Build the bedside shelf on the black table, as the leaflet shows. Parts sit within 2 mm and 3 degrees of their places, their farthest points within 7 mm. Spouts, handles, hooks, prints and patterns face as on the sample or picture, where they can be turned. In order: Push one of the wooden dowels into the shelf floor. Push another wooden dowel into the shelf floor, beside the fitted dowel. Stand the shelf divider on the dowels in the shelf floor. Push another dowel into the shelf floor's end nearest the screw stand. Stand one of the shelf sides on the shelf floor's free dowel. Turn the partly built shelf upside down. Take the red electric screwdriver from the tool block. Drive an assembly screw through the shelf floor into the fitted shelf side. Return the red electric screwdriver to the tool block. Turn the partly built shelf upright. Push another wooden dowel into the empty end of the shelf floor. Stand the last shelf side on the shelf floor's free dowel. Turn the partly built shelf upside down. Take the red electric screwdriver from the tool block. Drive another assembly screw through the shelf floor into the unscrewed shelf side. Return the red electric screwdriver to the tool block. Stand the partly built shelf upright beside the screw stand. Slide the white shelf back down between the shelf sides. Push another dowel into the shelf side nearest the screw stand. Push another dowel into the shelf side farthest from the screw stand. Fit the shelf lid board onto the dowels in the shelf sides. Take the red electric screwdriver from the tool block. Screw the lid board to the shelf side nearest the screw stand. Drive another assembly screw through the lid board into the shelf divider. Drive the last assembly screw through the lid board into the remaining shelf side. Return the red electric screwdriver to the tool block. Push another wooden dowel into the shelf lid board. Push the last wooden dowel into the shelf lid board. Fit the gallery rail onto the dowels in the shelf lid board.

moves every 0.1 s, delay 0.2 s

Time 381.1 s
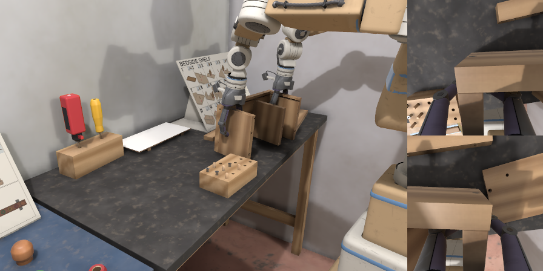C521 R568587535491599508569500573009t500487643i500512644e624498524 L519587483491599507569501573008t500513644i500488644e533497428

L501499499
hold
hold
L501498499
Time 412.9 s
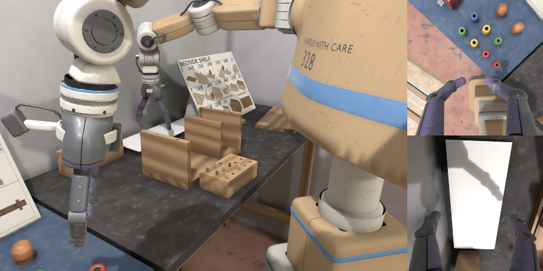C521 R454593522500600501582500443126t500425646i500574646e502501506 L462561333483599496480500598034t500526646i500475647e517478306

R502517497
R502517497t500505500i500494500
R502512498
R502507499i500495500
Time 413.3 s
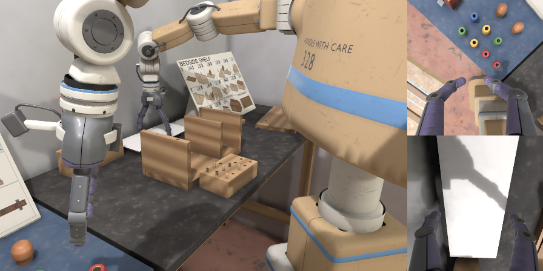C521 R454601521500600501582500443126t500428646i500571647e501506504 L461561333483599496480500598034t500526646i500475647e517478306

R502502499t500500501
Rt500504502i500492503
Rt500508503i500486504
Rt500510503i500484505
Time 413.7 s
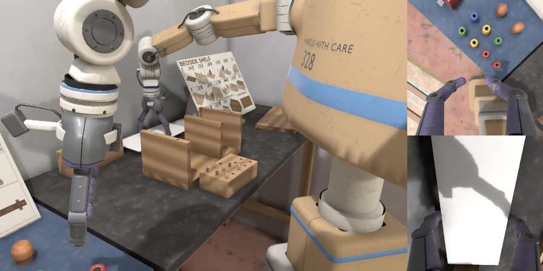C521 R454603521500600501582500443125t500428647i500570646e501507503 L462561333483599496480500598034t500526646i500475647e517478306

Ri500485504
R503495499t500511502i500485503
R503491499i500485503
R502485498t500510502
R503479498
R506472495
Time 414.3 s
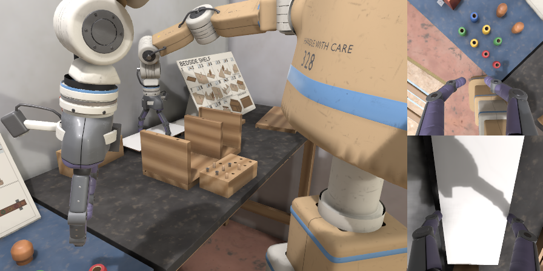C521 R454601521500600501582500443123t500429646i500569647e502505504 L461561333483599496480500598034t500526646i500475647e517478306

R510467492499500500500
R516463486e517478517
R523462480e522478519
R529459473
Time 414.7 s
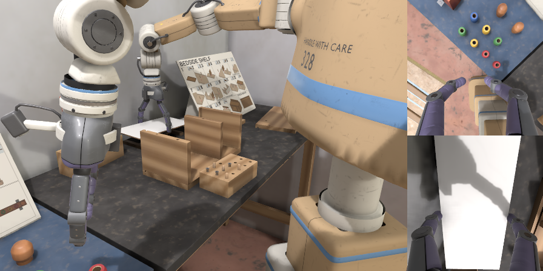C521 R456590519500600500582500443123t500429646i500569647e508497511 L461561333483599496480500598034t500526646i500475647e517478306

R532459468
R533459464e519484511
R531462461e512476504
R525469457e501473495
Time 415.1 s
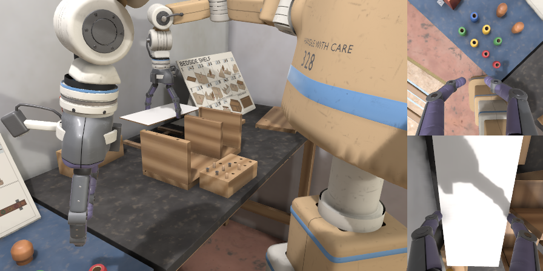C521 R468574507499600500582501443123t500429646i500569647e519490520 L462561333483599496480500598034t500526646i500475647e517478306

R519475452500500498500e491477489
R511484446e479479480
R504490441499500497500e471478472
R501495442
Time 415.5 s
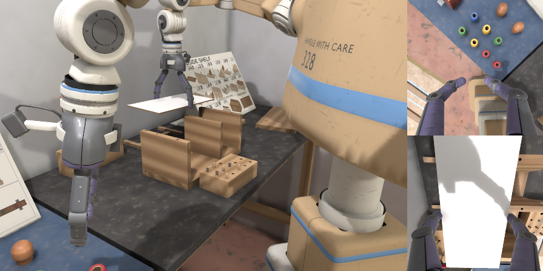C521 R477562489499600501582501443123t500429646i500569647e518481517 L462561332483599496480500598034t500526646i500475647e517478306

R500496445
R501497455
R501498467499500499500
R501498481
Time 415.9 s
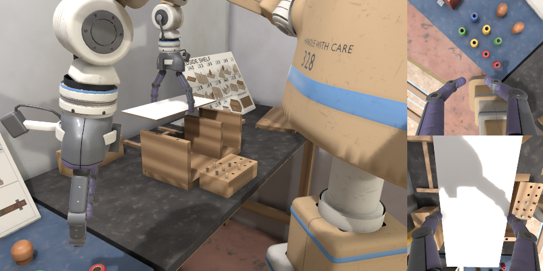C521 R476560467501600501582500443123t500429646i500569647e507474505 L461562332483599496480500598034t500526646i500475647e517478306

R501498492
R501498497
hold
hold
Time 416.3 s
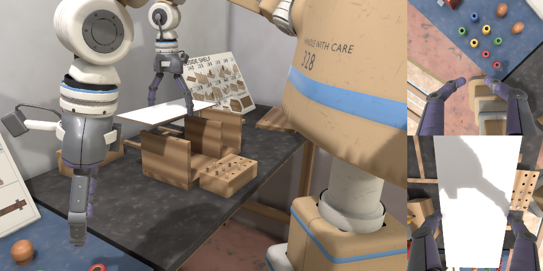C521 R476560460502600500582499443123t500429646i500569647e504474501 L462561333483599496480500598034t500526646i500475647e517478306

hold
hold
R501498500
hold
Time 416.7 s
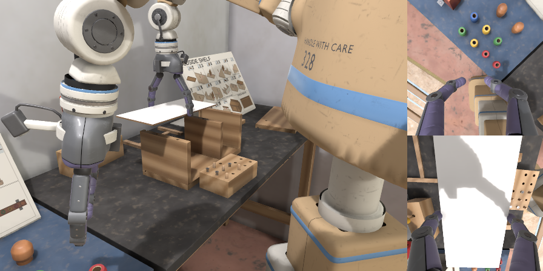C521 R476560460502600500582498443123t500429646i500569647e504474501 L462561333483599496480500598034t500526646i500475647e517478306

hold
R501498499
hold
hold
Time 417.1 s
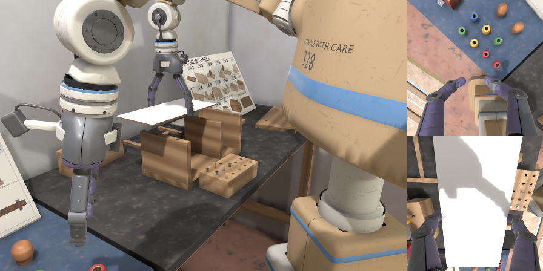C521 R476560460502600500582498443123t500429646i500569647e504474501 L462561333483599496480500598034t500526646i500475647e517478306

R502495499e497500498 L502495499e499498502
R502490499e496500499 L502490499e499493502
R501483499e496497500 L502484499e499488503
R501478499e496493500 L502479499e500483503
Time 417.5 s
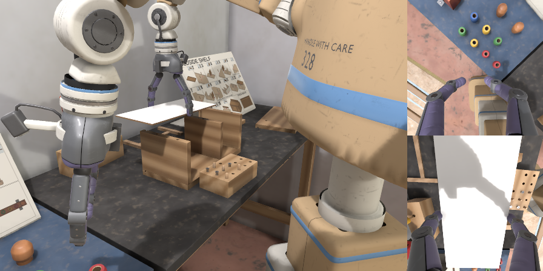C521 R476559460502600500582498443123t500429646i500569647e504474502 L462560333483599497480500598034t500526646i500475647e517476306

R501473499e497487499 L502473499e500478504
R502471499e498482498 L502471499e500477504
R502472499e498479498 L502473499e500479504
R502476500e498479497 L502478500e499481504
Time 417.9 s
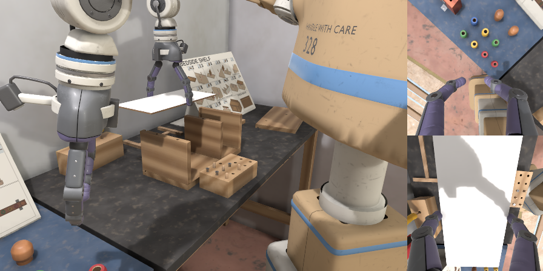C521 R476550460502600500582498443123t500429646i500569647e504468503 L462551332483599496480500598034t500526646i500475647e518467306

R501478499e498479497 L502479500e499481504
R501477499e498479497 L501478499e499480503
R502475499e498478497 L502476499e500479503
R502475499e499477497 L502475499e500479503
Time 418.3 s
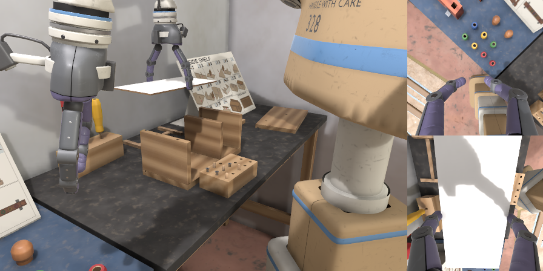C521 R476540460502600500582498443123t500429646i500569647e504460502 L462541333483599496480500598034t500526646i500475647e518458307

R502478499e498479497 L502478499e499482503
R502477499e498479497 L502478499e499482503
R501477499e498479497 L502478499e499481503
R501478499e498480497 L502479499e499481503
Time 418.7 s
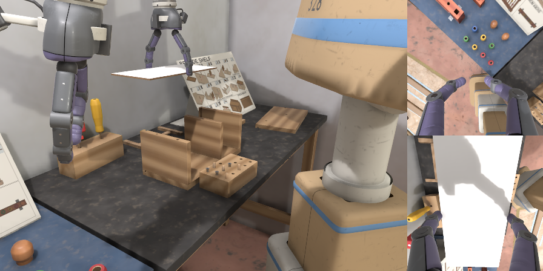C521 R476531460502600500582498443123t500429646i500569647e504450502 L461532333483599496480500598034t500526646i500475647e518449307

R502477499e498479497 L502479499e499481503
R502477499e498479497 L502479499e499481503
R502479499e498480497 L503480499e499483503
R502484499e497483497 L502484499e498486502
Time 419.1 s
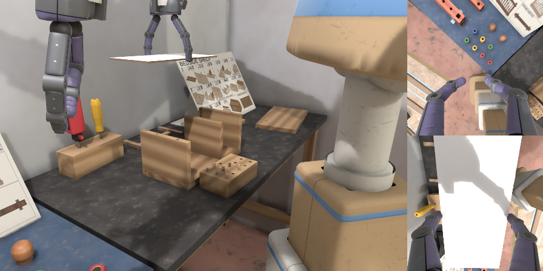C521 R476522460502600500582498443123t500429646i500569647e504441502 L461523333483599496480500598034t500526646i500475647e518440307

R501489499e497488497 L502490499e498491502
hold
R502498500
hold
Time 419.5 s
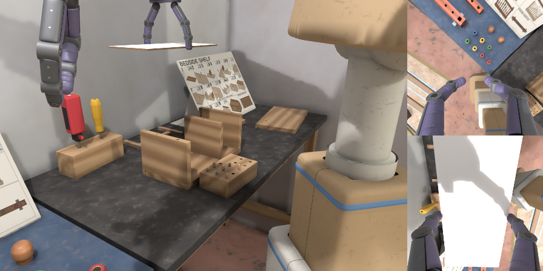C521 R476517460502600500582498443123t500429646i500569647e503436502 L461518332483599496480500598034t500526646i500475647e517436307

hold
hold
R505503500
R508511501e500499499
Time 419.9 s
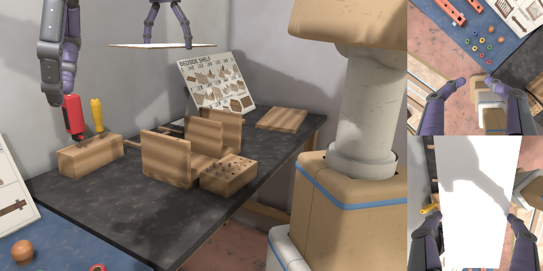C521 R476517460502600500582498443123t500429646i500569647e504436503 L461518333483599496480500598034t500526646i500475647e518436307

R514523503e501500501
R519533505e501508504
R524543508500499501500
R527550509
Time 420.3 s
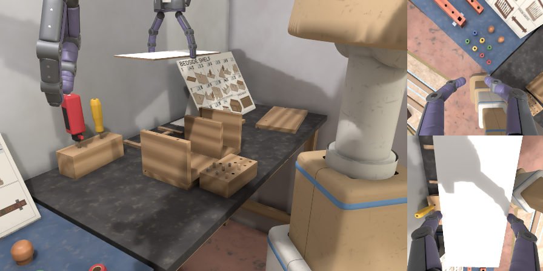C521 R481527462502600500582499443123t500429646i500569647e504438504 L461518332483599496480500598034t500526646i500475647e518436307

R527551509
R528551508500500501500e502537506
R526547507e504536507 Le499502503
R523540507500499501500
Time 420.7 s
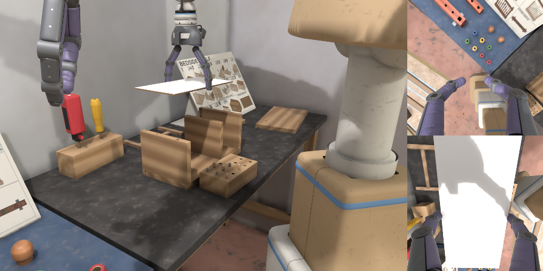C521 R491549466501600501583499444123t500429646i500569647e505451508 L461518333483599496480500598034t500526646i500475647e518436307

R517530506
R512520503
R507509501
hold
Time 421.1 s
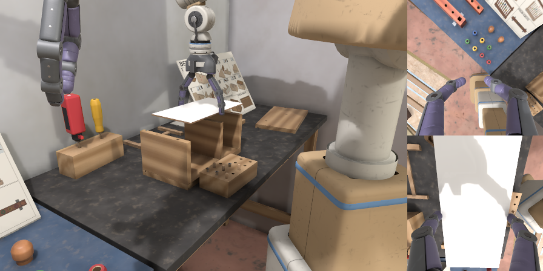C521 R498564468501600501583500444123t500429646i500569647e507461510 L461518333483599496480500598034t500526646i500475647e518436307

hold
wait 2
R501500499501500500500
R500504500
R500507500501499500500
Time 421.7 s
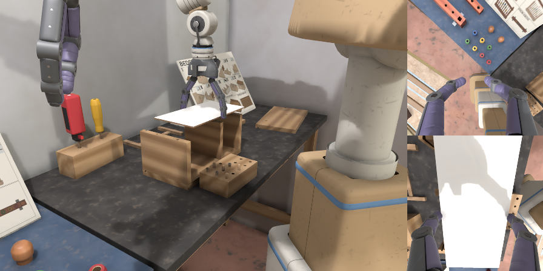C521 R499565469500600501583500444123t500429646i500569647e507461509 L461518333483599496480500598034t500526646i500475647e518436307

R501510500501499500500
R501511499501499499500e497512494
R501511500e499512496
R501508500e500508498
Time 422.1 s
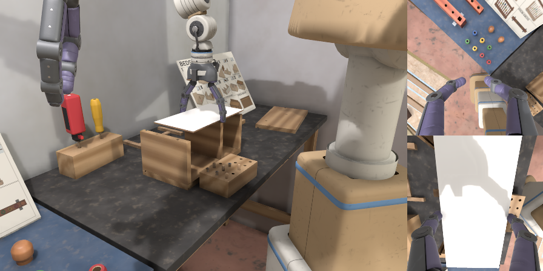C521 R499569469501600502584500445123t500429646i500569647e506465508 L461518333483599496480500598034t500526646i500475647e518436307

R501504499
R501501499
hold
hold
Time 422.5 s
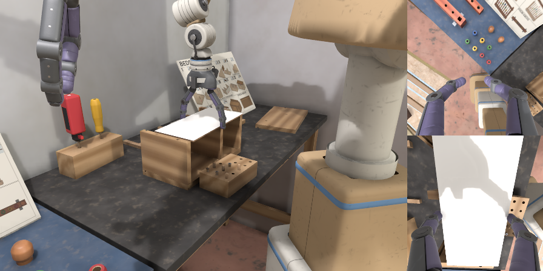C521 R498572469502600503584500445123t500429646i500569647e506467507 L461518333483599496480500598034t500526646i500475647e518436307

R502496499t500505502i500493502 L504501500502497502500
R501492499t500501500i500500501 L507504502505493505500
R501485498501499501500t500498500i500502500 L511508502508487508500
R501479496500498502500t500496500i500503500 L515512503512482511500
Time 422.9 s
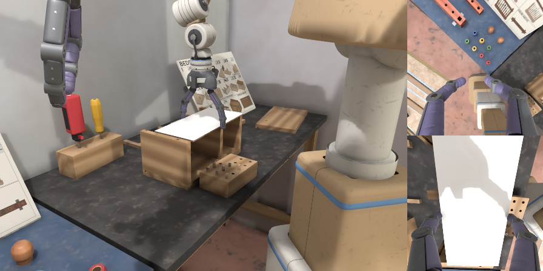C521 R498571469502600502584500446125t500429646i500570647e506466508 L462519333480598499475496597034t500526646i500475647e518437303

R498476488498496504500t500496500i500503500 L518515505516478514500
R494475480495492507500t500504500i500494500 L521518508520474516500
R490478468492486511500t500512500i500488500 L521519509522474516500
R486482458490482515500t500512500 L521519509524474515500
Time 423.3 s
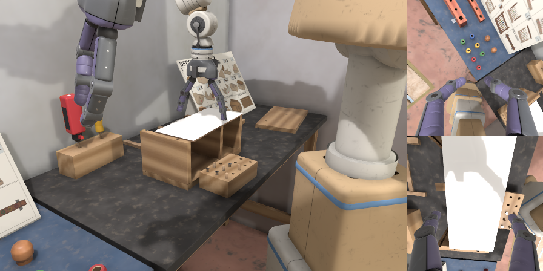C521 R497562464496600499587503451126t500426646i500572647e507463509 L468525336461591510451470582034t500526646i500475647e523446286

R484486450489479519500t500510499i500490499 L521519509526475514500
R483489447489478521500t500507500i500489500 L520519509527478513500
R484491448490479522500t500506500i500489500e498515495 L519518508527481511500
R486492453491482521500t500506500i500488500e501517496 L517515507525484510500
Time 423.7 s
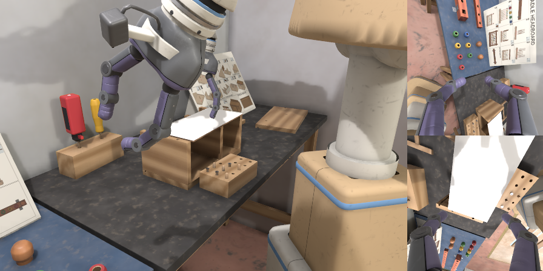C521 R489556444474594480595521476099t500441646i500557647e506465507 L476534341438575522437435543034t500526646i500475647e533464272

R486493453492483522500t500507500i500489500e503523497 L515514507523485509500e545558485
R484492449492482525500t500507500i500489500 L514513505521487509500
R481492446493482528500t500508500i500488500 L511511502518489508500
R480492447495483529500t500508500i500488500 L507507500513492507500
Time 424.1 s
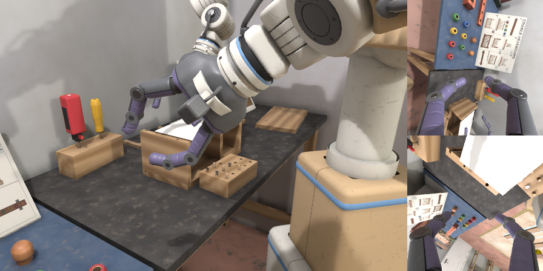C521 R483553423455580461588548497078t500449646i500543647e506474505 L482540344424559529440420504034t500526646i500475647e549486266

R482493455496486527500t500508500i500488500 L503503501507496505500
R484494461496488524500t500508500i500489500
R489495472497492518500t500508500i500495500
R494496483498495512500t500512500i500495500 L501499501500500501500
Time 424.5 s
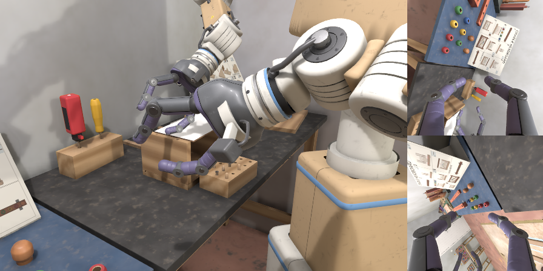C521 R475550403440558445564576510055t500458646i500530647e507490495 L484542344419550530445417489034t500526646i500475647e555494268

R498498492t500512500
R500499497499499503500t500501499i500497499
Rt500503499i500492498
Ri500498500
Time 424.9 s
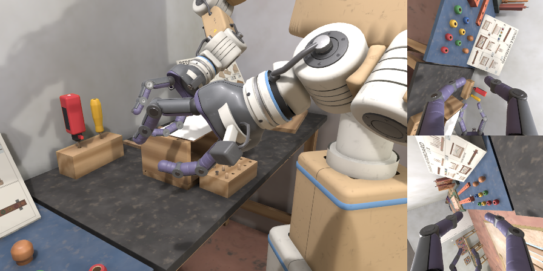C521 R473549398437550441555583512039t500470646i500525647e507494492 L484542344418550530445417489034t500526646i500475647e556495268

Rt500507499i500495499
Rt500509499i500492498
Rt500502501i500503501
R502499501t500500501
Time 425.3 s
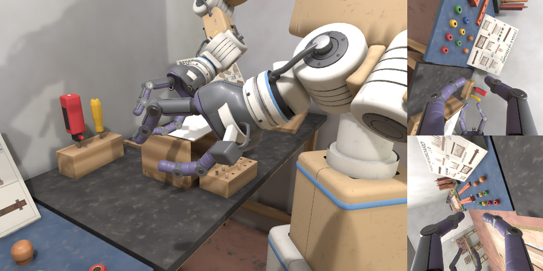C521 R472550398436550441554583512028t500475645i500519645e507495492 L484542344418550530445417489034t500526646i500475647e556495268

R502499502
hold
hold
hold
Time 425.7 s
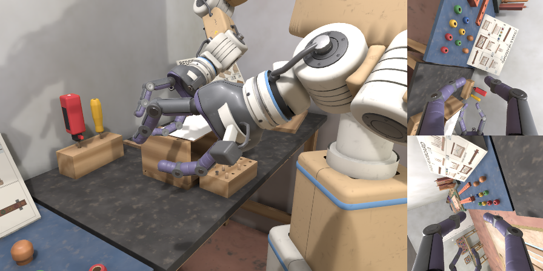C521 R473550398436550441554583511033t500475646i500524647e507495492 L484542344418550530446417489034t500526646i500475647e556495268

B500500498
B498499491
B495498480
B492496468
B490495456
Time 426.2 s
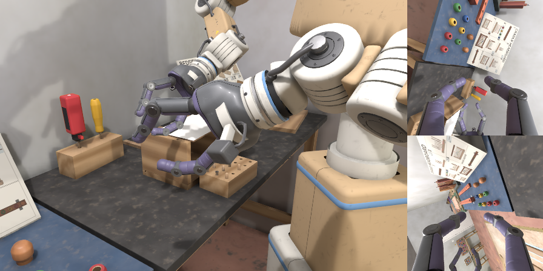C521 R473550401435550443555583510033t500475646i500524647e511495494 L483542347419550532445417491034t500526646i500475647e553495269

B488494446
B486493438
B484492430
B483492425
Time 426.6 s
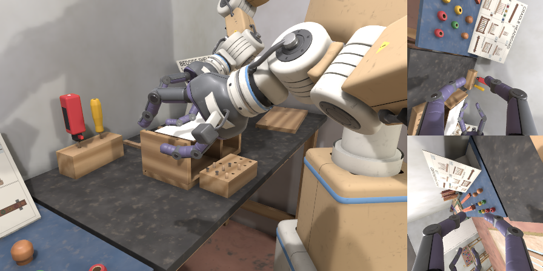C521 R481550420427550453556583502033t500475646i500524647e532495506 L482542365425550544444417499034t500526646i500475647e540495278

B481492421
B481492419
B481492418
B482492421
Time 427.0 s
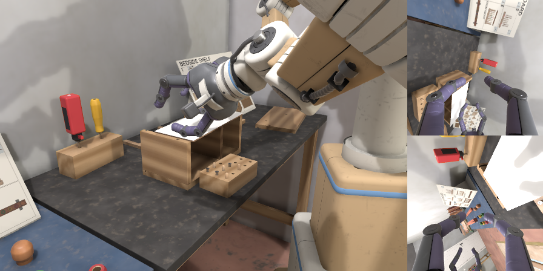C521 R497550446418550471554583489033t500475646i500524647e566495518 L486542392437550560446417511034t500526646i500475647e522495294

R500499499 L500499499 B482492424
B484492430
B486493437
B487494444
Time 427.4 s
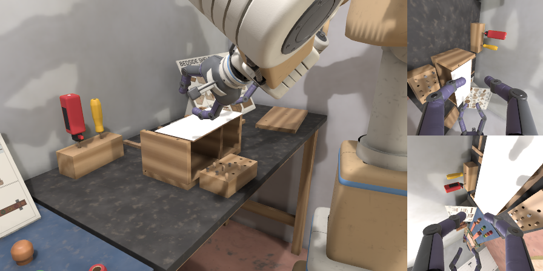C521 R520550469414550492550583476033t500475646i500524647e601495522 L496542419453550573450417524034t500526646i500475647e509495313

B489495454
B492496465
B495497477
B497499488
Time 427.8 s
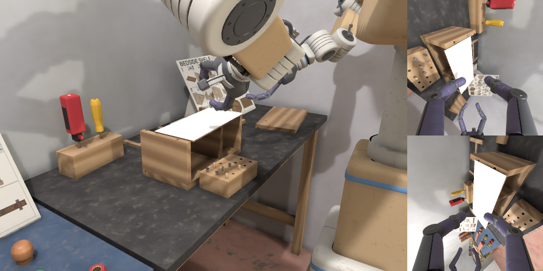C521 R533550477413550502547583470033t500475646i500524647e623495521 L504542431462550578453417530034t500526646i500475647e503495326

hold
hold
hold
hold
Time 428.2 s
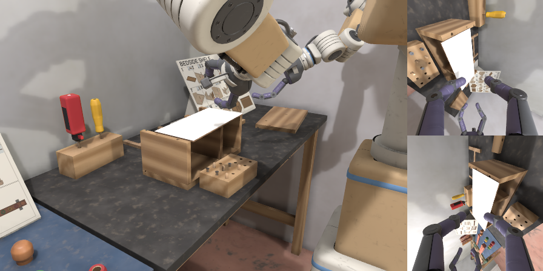C521 R535550479413550504546583469033t500475646i500524647e627495520 L505542433464550579454417531034t500526646i500475647e502494328

hold
R501500499 L502500499
R501505499e509513497 L501505499e506513495
R501512499e517527494 L501513500e511527490
R502520500e519536492 L501521499e514535489
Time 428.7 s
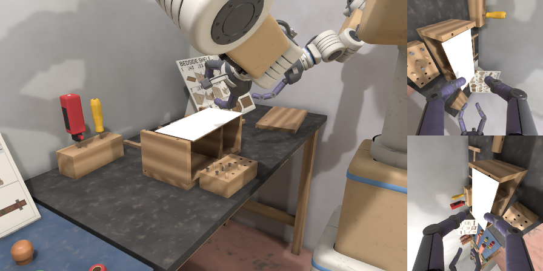C521 R535551478413550504546583469033t500475646i500524647e628496519 L505543433464549579454417531034t500526646i500475647e503496328

R501525500e516536491 L501524499e514536491
R501526500e513534491 L501525499e513534493
R501522499e510531493 L501523500e510531495
R501520500e509529494 L501520500e508529496
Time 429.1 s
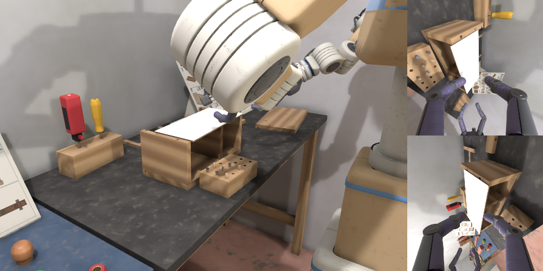C521 R535561478413550504546583469033t500475646i500524647e635511516 L505553433464550579454417531034t500526646i500475647e509511323

R501518500e510529494 L501518499e509528496
R501514499e510528494 L501514499e508527495
R501507499e509522494 L502507499e508521496
Le505511498
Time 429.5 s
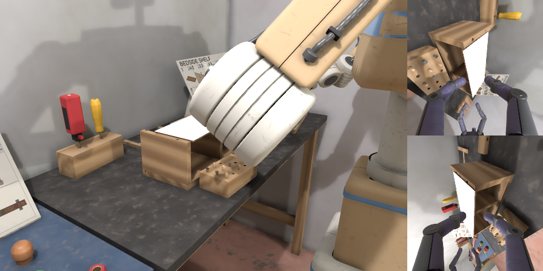C521 R535569479413550504546583469033t500475646i500524647e639524513 L505562433464550579454417531034t500526646i500475647e512523321

L501498500
hold
hold
L501505498
L502510497
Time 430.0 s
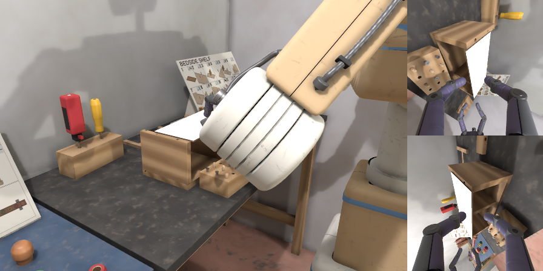C521 R535570479413550504546583470033t500475646i500524647e641526512 L505562433464550579454417531034t500526646i500475647e514526321

L502514497
R501499499 L501515497
L501512498
L502507498
